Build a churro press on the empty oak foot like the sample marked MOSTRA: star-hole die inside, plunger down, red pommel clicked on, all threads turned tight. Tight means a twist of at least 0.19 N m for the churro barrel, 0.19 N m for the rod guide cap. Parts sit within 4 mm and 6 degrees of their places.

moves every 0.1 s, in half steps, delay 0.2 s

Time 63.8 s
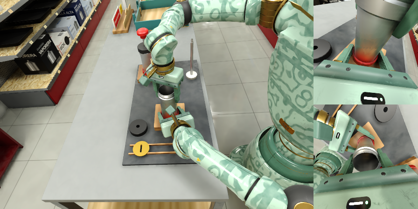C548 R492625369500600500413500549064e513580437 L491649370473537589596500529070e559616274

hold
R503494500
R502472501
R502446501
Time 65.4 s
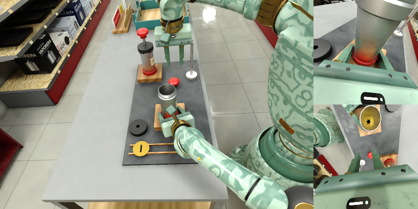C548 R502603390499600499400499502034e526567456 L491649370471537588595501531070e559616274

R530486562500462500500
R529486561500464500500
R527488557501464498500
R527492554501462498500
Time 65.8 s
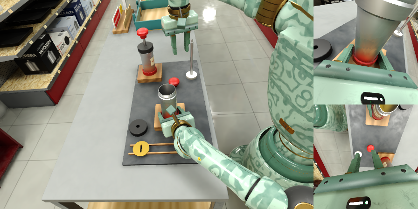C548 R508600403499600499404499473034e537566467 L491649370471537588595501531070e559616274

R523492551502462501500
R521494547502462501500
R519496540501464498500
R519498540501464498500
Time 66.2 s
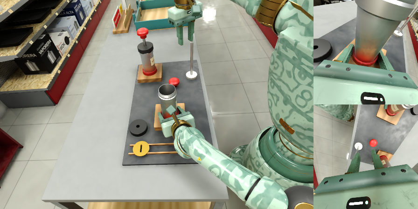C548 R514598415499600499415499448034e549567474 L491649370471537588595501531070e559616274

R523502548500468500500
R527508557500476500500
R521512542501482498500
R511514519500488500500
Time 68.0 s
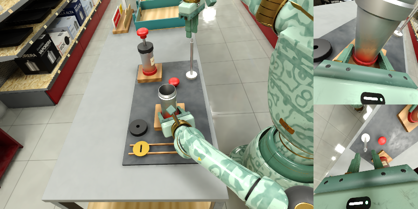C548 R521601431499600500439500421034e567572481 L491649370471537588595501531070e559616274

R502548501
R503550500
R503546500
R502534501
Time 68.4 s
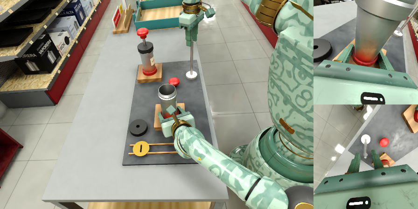C548 R521611431500600500439500421034e569574481 L491649370471537588595501531070e560616273

R502522501
R501512498
R501504498500500500500
hold
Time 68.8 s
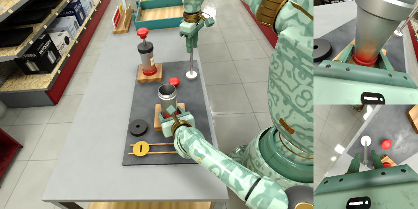C548 R522618431500600500439500421034e572575482 L491649370471537588595501531070e560616274

R500498500500500500466
hold
hold
hold
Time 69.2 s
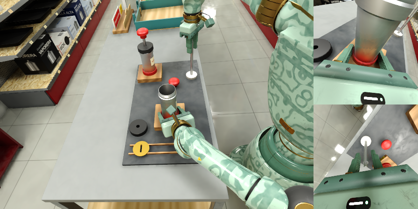C548 R522619431500600500439500421016e572575482 L491649370471537588595501531070e560616274

R500496500
R499476494500498500500
R498452486500496500500
R497436462500490500500
R496430441500486500500
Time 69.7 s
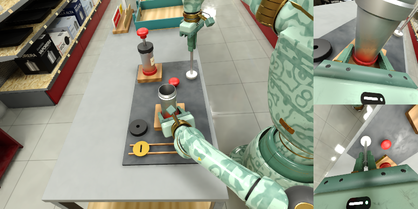C548 R521617431500600500439500421011e571575482 L491649370471537588595501531070e560616273

R495434425500484500500
R493440418498484499500
R490442416498484499500
R486442418500486500500e411454445 Le498498499
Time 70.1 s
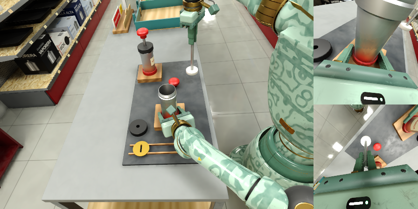C548 R521602419499600500447500415011e556570478 L491649370471537588595501531070e559616274

R480442418500486500500e418450439
R473442421500484500500
R464444423499484502500
R458444427499486502500
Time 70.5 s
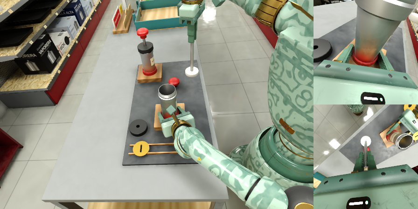C548 R518590401500600500457500410011e537560466 L491649370471537588595501531070e559615273

R452444432499486502500
R444446436499484502500
R438450436499482502500
R438462436499482502500
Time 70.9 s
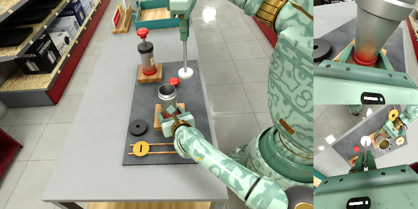C548 R509577385500600500467500405011e524550450 L491649370471537588595501531070e559615274

R445490444499482502500
R456516458499482502500
R473528479499488502500
R489526494500494500500
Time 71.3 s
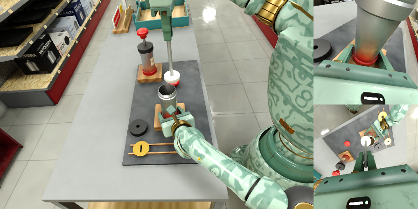C548 R497570372500600500480500402011e518542435 L491649370471537588595501531070e559615274

R497516500
hold
hold
hold
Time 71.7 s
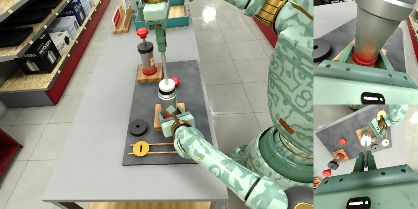C548 R493575369500600500487500401011e516544432 L491649370471537588595501531070e559615273

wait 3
R499502502
R498508503
R499510502
R500510500
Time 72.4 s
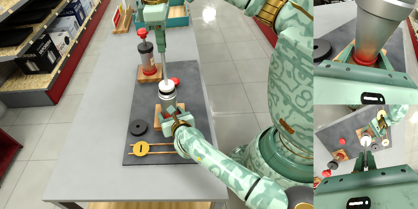C548 R493576369500600500486500401011e516545433 L491649370471537588595501531070e559615273

R500514500
R500516500
R502510501
hold
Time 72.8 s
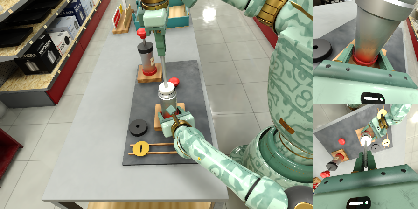C548 R492579369500600500486500401011e516546433 L491649370471537588595501531070e559615273

hold
hold
R500526500
R500554500
R500570500
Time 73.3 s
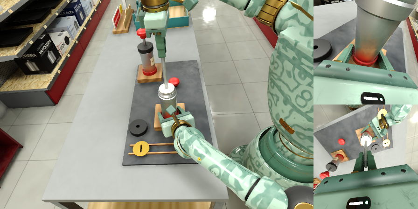C548 R493580369500600500486500401011e516547434 L491649370471537588595501531070e559615273

R501576498
R503578500
R502576501
R502566501
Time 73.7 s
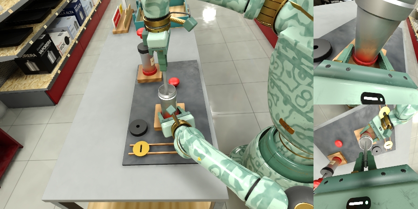C548 R492594369500600500486500401011e514556435 L491649370471537588595501531070e559615273

R502556501
R500540500
R501528498
R501514498
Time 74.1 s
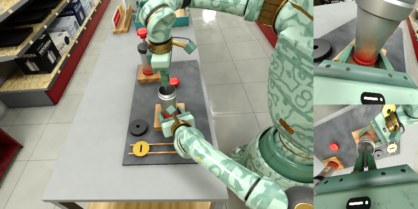C548 R492609369500600500486500401011e513565437 L491649370471537588595501531070e559615273

R502504501499500502523
hold
R500500500500500500500
hold
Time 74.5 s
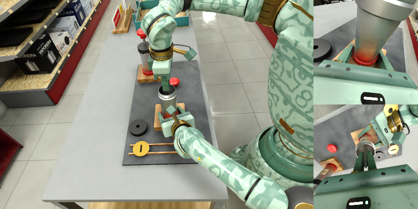C548 R493613369500600500486500401020e513567438 L491649370471537588595501531070e559615273

R500498500
hold
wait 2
R500474500
R500448500
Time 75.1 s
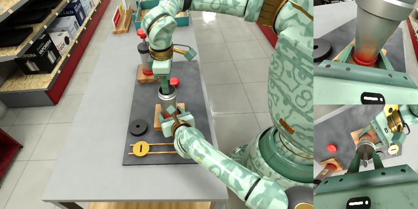C548 R492613369500600500486500401034e513567438 L491649370471537588595501531070e559615273

R501430498500498500500
R498424499500494500500
R485434496500484500500
R473454492500472500500
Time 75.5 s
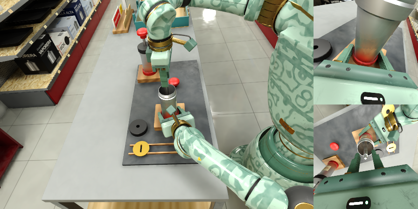C548 R492604369500600500487500401034e513562437 L491649370471537588595501531070e559615273

R463482489500466500500
R456508488500466500540
R448528485500466500540
R444544481500466500540
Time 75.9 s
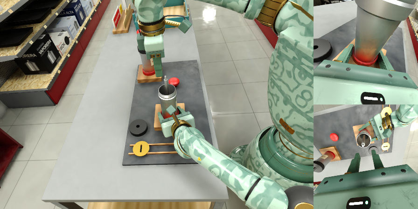C548 R487594367500600500505500400034e513555433 L491649370471537588595501531070e559615274

R439558480499466502540
R438568479499466502540
R442578483499466502540
R451584485499466502533
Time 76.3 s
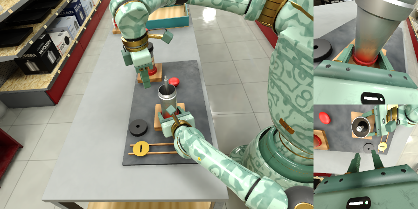C548 R475602364501600500530500405034e510557426 L491649370471537588595501531070e559615273

R463586489500466503500
R472584491500466503500
R479584494499466502500
R485584496499466502500
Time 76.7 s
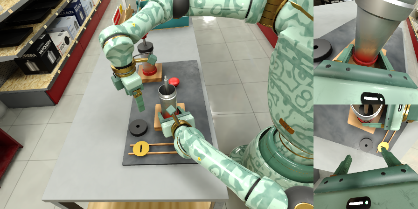C548 R464620360501600500554500416088e507565418 L491649370471537588595501531070e559615273

R492578497499470502500
R496568499499476502500
R498550499499482502500
R498532499499488502500
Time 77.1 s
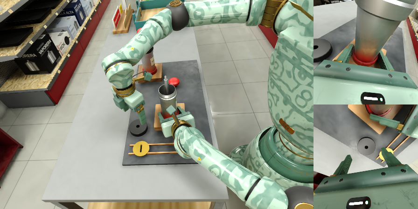C548 R461637359500600500573500431088e506574414 L491649370471537588595501531070e559615273

R500516500
hold
R500498500500500500500
hold
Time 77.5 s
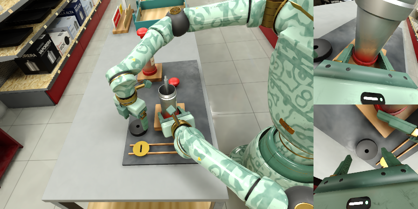C548 R460645359500600500579500439088e507578413 L491649370471537588595501531070e559615273

hold
hold
R501520498
R502540497
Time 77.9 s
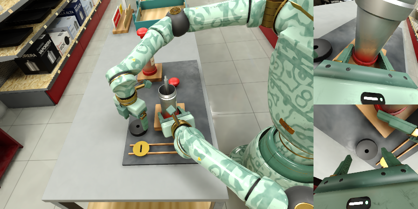C548 R460645359500600500579500439088e507578413 L491649370471537588595501531070e559615273

R504542498
R503530500
R501516498
R501504498
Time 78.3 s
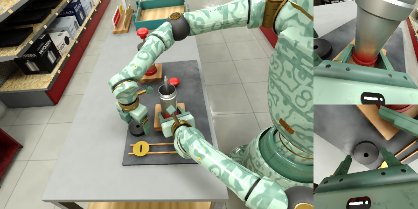C548 R461652359500600500579500439088e507582412 L491649370471537588595501531070e559615273

hold
hold
hold
R500500500500500500471
hold
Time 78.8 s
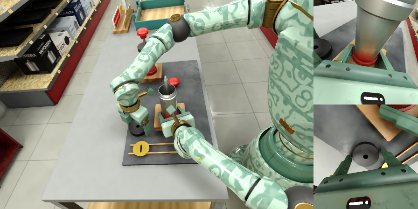C548 R461654358500600500579500439088e507583412 L491649370471537588595501531070e559615273

hold
hold
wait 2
R500480500500494500500
R500462500500486500500
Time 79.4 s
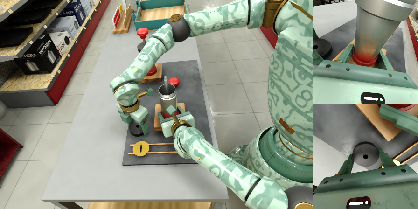C548 R461654358500600500579500439071e507583412 L491649370471537588595501531070e559615273

R502452501500478500500
R502452501500470500500
R502452501500464500500
R502452501500464500500
